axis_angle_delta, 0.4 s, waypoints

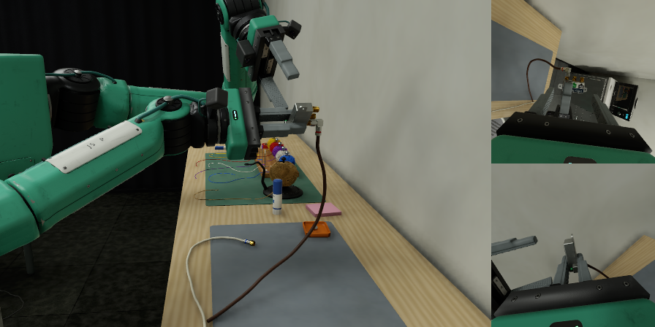R 593 357 321, 63 78 0, 54 -44 -72, 16. L 560 369 371, 70 -24 -68, 54 -45 71, 75. Camera 991 -254 441, -62 74 -26, 77 64 0

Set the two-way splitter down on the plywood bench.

right position: 0.1 -0.2 -0.2; rotation: -0.44 -0.52 -0.74 1.3; gripper: 0.0
left position: 0.1 0.0 0.0; rotation: -0.31 0.44 -0.84 0.2
